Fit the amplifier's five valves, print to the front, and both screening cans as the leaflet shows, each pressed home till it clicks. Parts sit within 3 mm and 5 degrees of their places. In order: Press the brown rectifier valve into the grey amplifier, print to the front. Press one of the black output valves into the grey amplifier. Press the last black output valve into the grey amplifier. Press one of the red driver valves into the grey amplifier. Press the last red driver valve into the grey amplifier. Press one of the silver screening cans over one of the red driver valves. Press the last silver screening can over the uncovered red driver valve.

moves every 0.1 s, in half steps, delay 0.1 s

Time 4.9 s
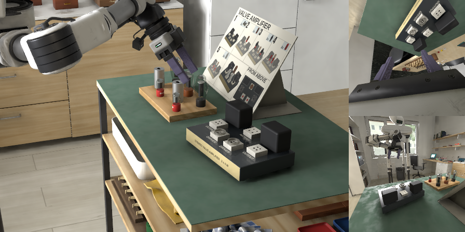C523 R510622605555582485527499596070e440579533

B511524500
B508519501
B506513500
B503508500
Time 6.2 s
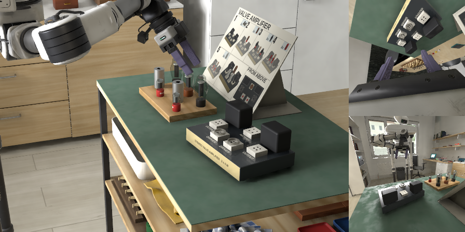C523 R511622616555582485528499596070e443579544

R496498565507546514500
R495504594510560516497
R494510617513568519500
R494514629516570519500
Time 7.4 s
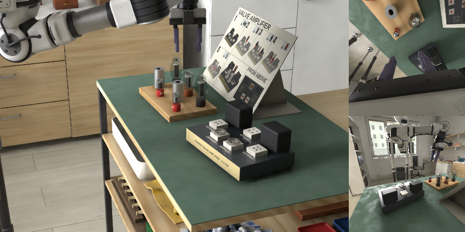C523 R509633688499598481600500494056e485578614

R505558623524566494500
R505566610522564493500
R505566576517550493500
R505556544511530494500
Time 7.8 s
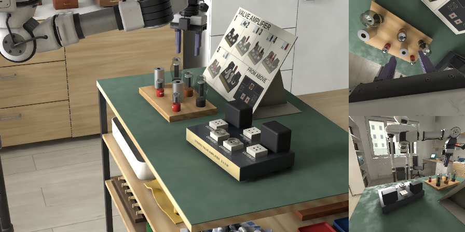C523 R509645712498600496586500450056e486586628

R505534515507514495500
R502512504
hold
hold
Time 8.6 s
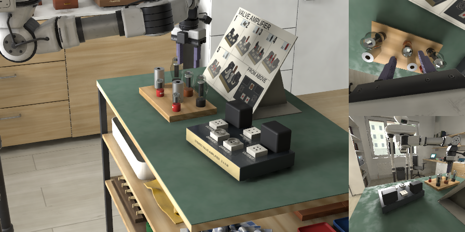C523 R510657715500600500581500442056e487592627

R498578499
R500556500
R502530501
hold
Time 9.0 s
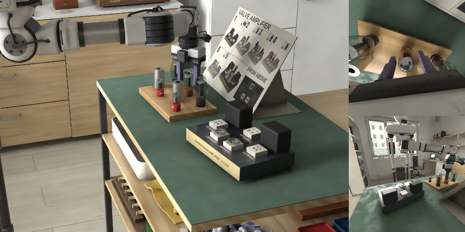C523 R510672715500600500581500442056e487598628

hold
R500498500501500498460
R500500500501500498460
R500500500500500500460
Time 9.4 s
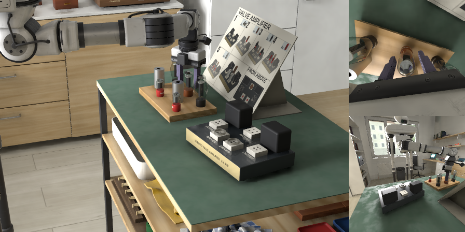C523 R510672715501600500581499442056e487598628

hold
R500500500500500500460
R500500500500500500465
hold
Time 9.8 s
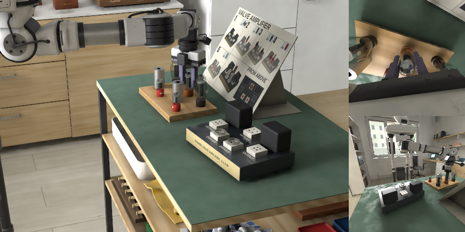C523 R510672715501600500581499442034e487598628

hold
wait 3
R500476500
R507448498500504500500
R535428488500530500500
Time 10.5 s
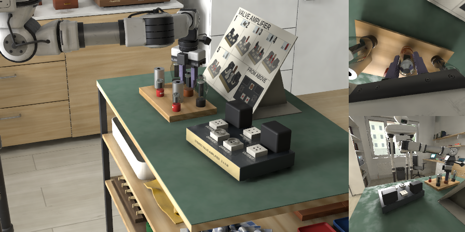C523 R510669715501600500581499442034e487595628

R566424475500558500500
R594430462502578501500
R604438453502584501500
R606448441500588500500
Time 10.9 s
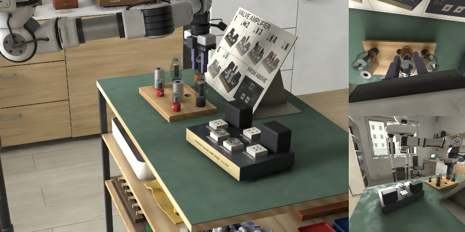C523 R525654709500600500549500413034e487589627

R601454432500588500500
R592462424500588500500
R585468417500588500500
R574472411500588500500
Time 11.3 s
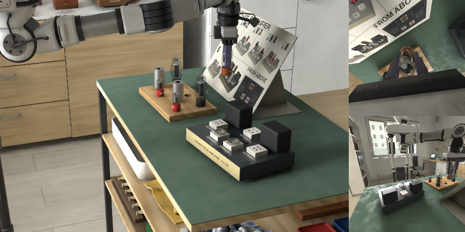C523 R545645695500600500488500401034e486586626

R564474405500588500500
R552478400499588502500
R541484395499588502500
R530490391500588500500
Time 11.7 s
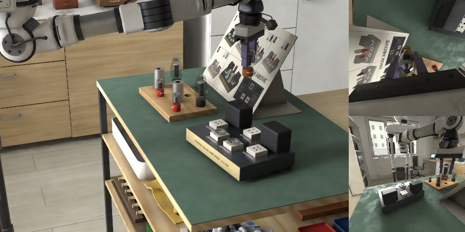C523 R558640675499600500431499428034e486584619

R522492386500588500500
R509498383500588500500
R497506381499588502500
R486516379500588503500
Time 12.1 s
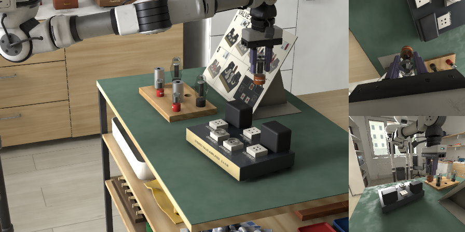C523 R562639651500600500401500483034e484582601

R477526380502588501500
R469542386500586500500
R466556402500580500500e465514409
R474560435502558501500e476524437
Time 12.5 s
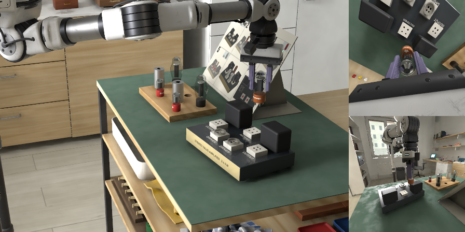C523 R557646627500600500410500544034e477582581

R485554466502534501500e488518468
R492532488e496510489
R497512497
R500500500500500500500
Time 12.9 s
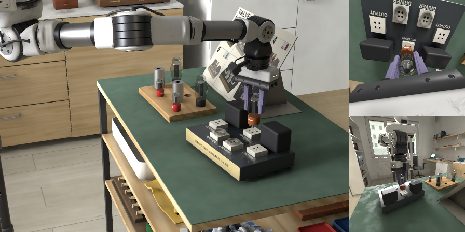C523 R554655620499600501422499563034e475585576

hold
hold
R499502504
R500506506497500500500
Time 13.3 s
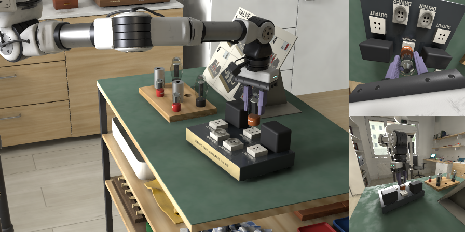C523 R554655620499600501422499563034e476585576

R502510507
R502510504
R500510503
R500510500
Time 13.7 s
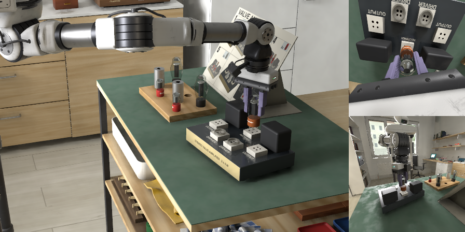C523 R554657621499600499422500563034e476586577

R500510500
R500512500
R500512500
R500512500
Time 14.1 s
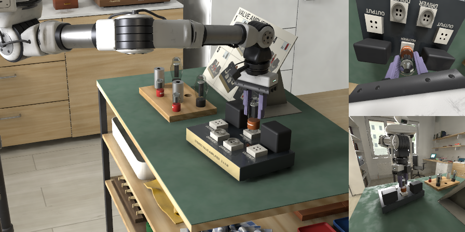C523 R554660621499600499422500563034e477587577

R500510500
R500510500
R500510500
R500508500
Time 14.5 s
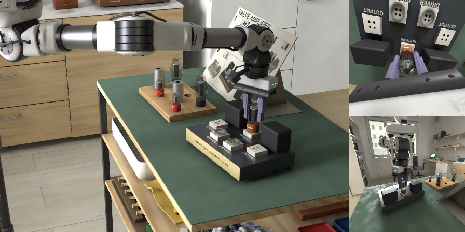C523 R554662621499600499422500563034e477588578

hold
hold
R500502500
R500498500
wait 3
R500498500500500500515
R500500500
hold
hold
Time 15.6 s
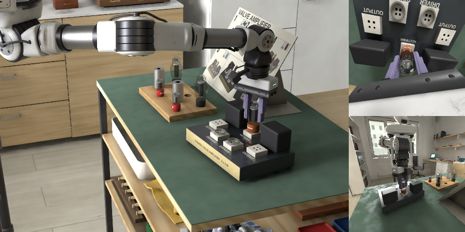C523 R554662621499600499422500563034e477588578

hold
hold
hold
R500478500
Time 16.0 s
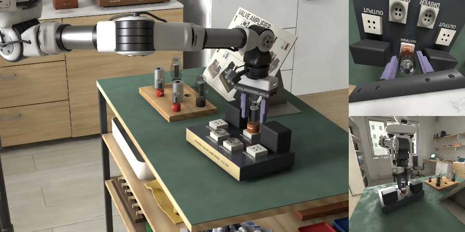C523 R554662621499600499422500563049e477588578

R500454500
R499432502
R495426509501498498500
R484438537507488495500
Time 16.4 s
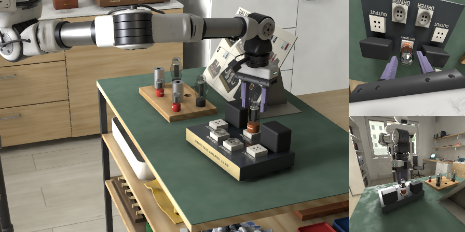C523 R554649622500600500422500562049e476581578

R470462569513478491500
R456478597518474489500
R448482611518472489503
R446486617519472490500
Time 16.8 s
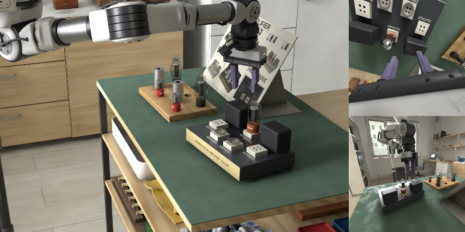C523 R545643640506599511412500548049e473578575

R445488619518472492506
R443492618519474493500
R443494618519474493500e514518515
R445496616520476496500e519524521
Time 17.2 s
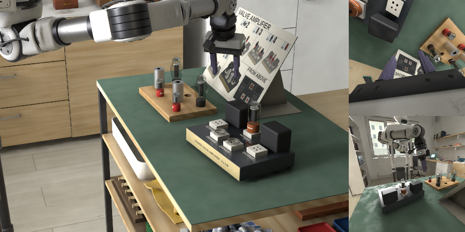C523 R533641664508596525405500530055e475579577

R445496619520476496505e520522528
R445498619520476496500e522522535
R443502618518474497500
R442504616518474497500
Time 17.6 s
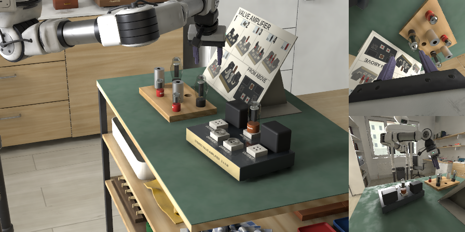C523 R522641689505592539401500513060e479584584

R443506618520476499500
R443512618520476499500
R445516616518476500500
R450526610518476500500
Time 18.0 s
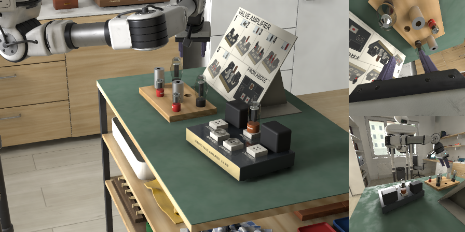C523 R509643713498586551400500495060e484590596

R456532600517478502500
R469536576514484502500e512556547
R481534550510490501500e507540532
R492522522e504522514
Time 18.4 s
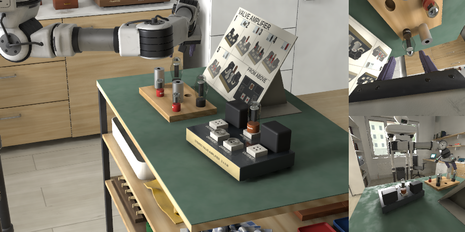C523 R502650729490581558402500483060e487600607

R498506506
R500500500500500500500
hold
hold
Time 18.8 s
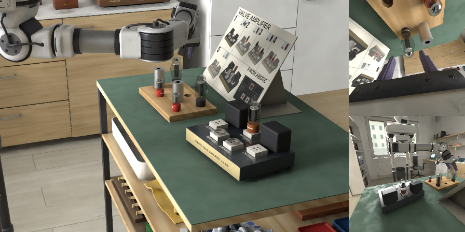C523 R502651730490580559402500482060e487601608

R495516512
R489534525
R487556536
R492568540
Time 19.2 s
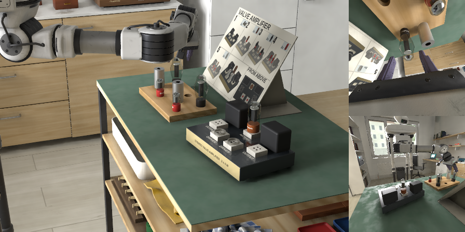C523 R500657735489580559402500482060e488604612

R493562536
R493546526
R498524511500500500500
R499508504
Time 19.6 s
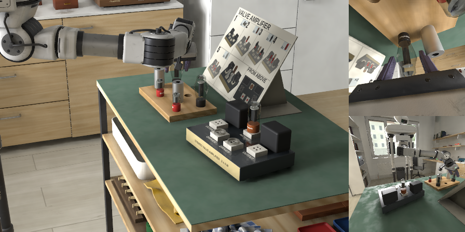C523 R499667740489580559402500482060e488609618

hold
R500498500500500500460
R501498498500500500460
R501500498500500500460
R500500500500500500460
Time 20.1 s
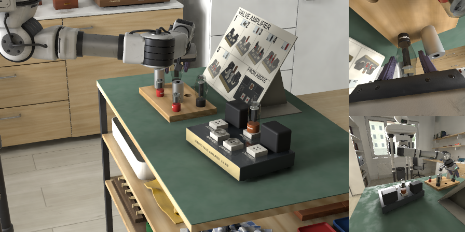C523 R499667740489580559402500482046e488609618

R500500500500500500490
R500500500500500500490
R500500500500500500490
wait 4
R500476500
R501450496500502500500
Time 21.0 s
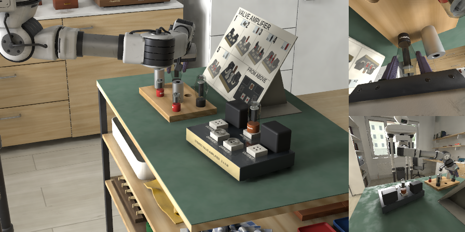C523 R499666740489580559402500482045e488608618

R504422474500508500500
R509410447500514500500
R518412418500518500500
R524428396500520500500
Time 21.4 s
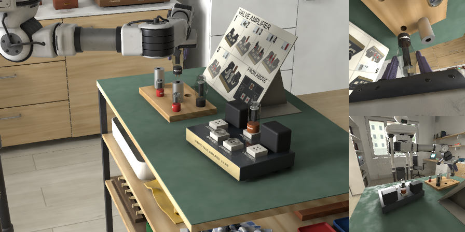C523 R501649730495580559400500491045e487596607

R529444385500522500500e474470390
R531454379499522502500e465476388
R534462376500522503500e457474391
R535468374500522500500
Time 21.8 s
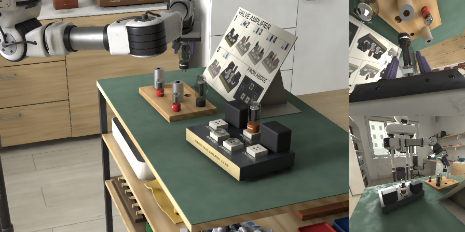C523 R508639706504580559400500507045e480590584

R538474374500522500500
R541478374500522500500
R543482374500522500500
R545484372500522500500
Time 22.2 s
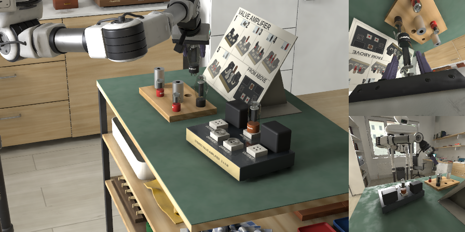C523 R516634680514580558403500523045e468587564

R546490373499522502500
R549492373499522502500
R549496373500522500500e444514446
R550498374500522500500e447518451
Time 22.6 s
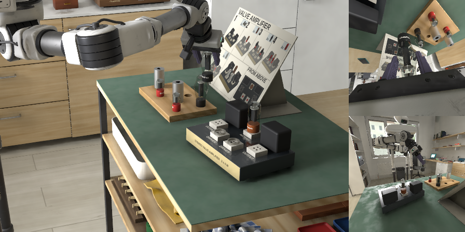C523 R526632653523580555408500538045e456588551

R552504376500522500500
R554508377500524500500
R555514376500524500500
R556516377500524500500
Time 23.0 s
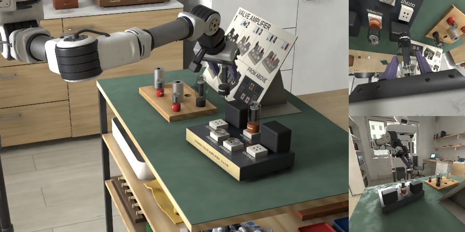C523 R537633628531580551415500553045e447591543

R558526381500524500500
R558534384498524499500
R556550392498524499500e492530493
R550562408500524500500e501534498
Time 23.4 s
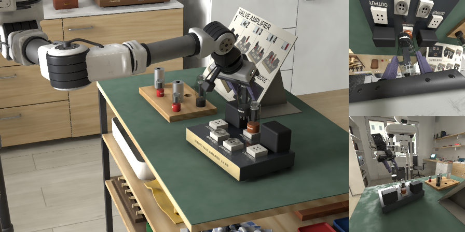C523 R550640604540580545425500566045e443596541

R534564439500518500500e503534500
R518554470498510499500e501524498
R505534491e500514500
Re500504500
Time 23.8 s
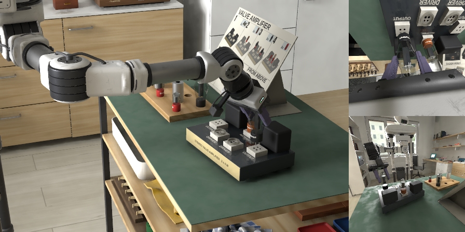C523 R554652595543580541431500573045e444601541

hold
hold
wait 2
R502502501
R503506503
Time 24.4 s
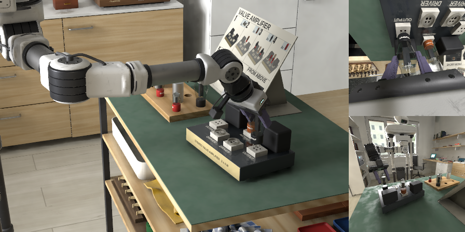C523 R555652595543580541431500573045e444601541

R505508504
R505510504500500503500
R502510501
R500512500500500500500
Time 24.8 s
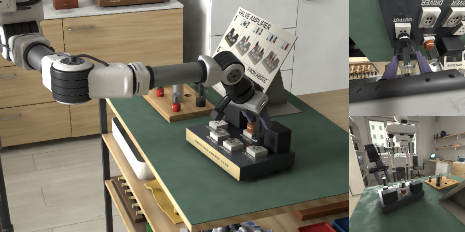C523 R555654596542581541431499573045e445602542

R498512499
R500510500
R500510500
R500510500
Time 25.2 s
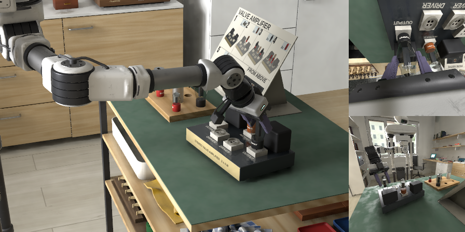C523 R555656596543580541431500572045e445603542

R500510500
R500508500
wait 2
R500502500
R500498500
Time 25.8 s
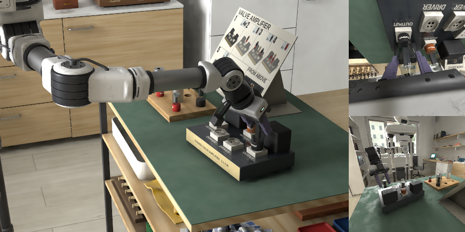C523 R555657596543580541431500573045e445604542

hold
hold
hold
R500500500500500500516
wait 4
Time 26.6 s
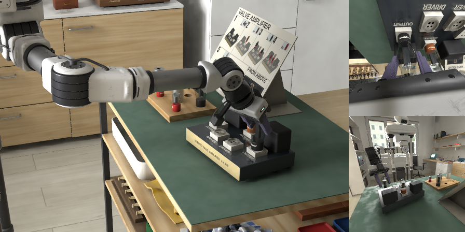C523 R555657596543580541431500573052e445604542

hold
hold
R491482492
R482458484
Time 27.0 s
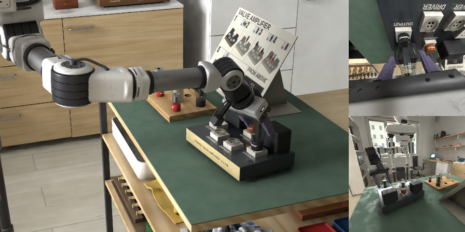C523 R555657596543580541431500572061e444603541

R471426472
R462412470500494500500
R457420489500470500500
R456442517499442502500
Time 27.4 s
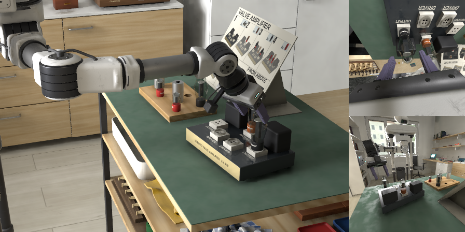C523 R548641591542580542429500570061e438597538

R458462546499420502500
R458474564500408500500
R456482576500404500500e571520543
R455488580499404502500
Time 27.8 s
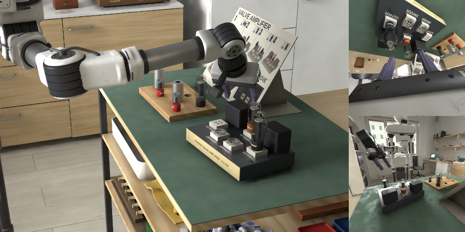C523 R539634600512581558402500520061e448599544

R455492583499404502500
R455496583500404500500
R456496584500404500500
R458498582499406502503e576466584
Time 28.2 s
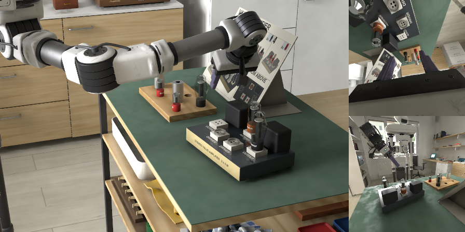C523 R530632616473581552411500453061e464598557

R461500582497406500500e567438590
R463500579498406499500e557420597
R466502579501406498500e550420607
R470504580501406498500e544430615
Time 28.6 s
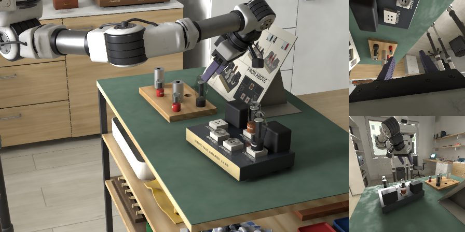C523 R522632633446581523461499408064e476584577

R473506580500406497500e537450614
R474508578498406499500e531470611
R477510578500406500500e522472612
R480512581500406500503e516482607
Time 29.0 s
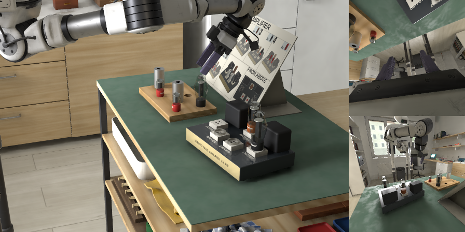C523 R516633649444581484527500404064e483576601

R483512581501406498500e511488600
R486514580501406498500e501480594
R489516580501406498500e495478588
R492516580500404497500
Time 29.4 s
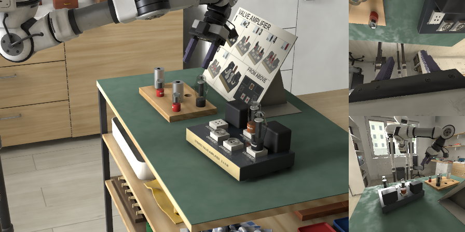C523 R513636666466581453582500443067e483572621

R494520580501406498500
R497522580501406498500
R499526578501406498500
R500530577500406500500
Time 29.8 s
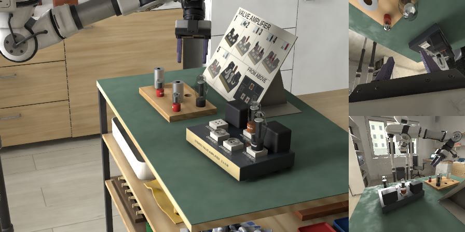C523 R511640682504582442600500507067e482572633

R505534568500408500500
R508538555500414500500e503508500
R511536536501434498500e506512487
R511534518503458500500
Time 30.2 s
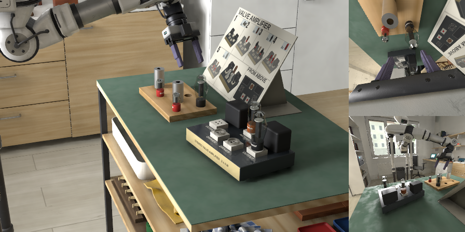C523 R512647696537582456576501565067e482573635

R508522507502480501500
hold
hold
hold
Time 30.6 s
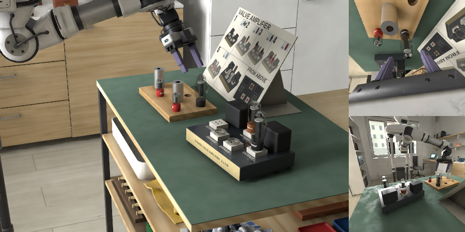C523 R514651697543582462566500575067e482574634

R512516489501500498500
R525534477
R535558469
R533572471500502500500
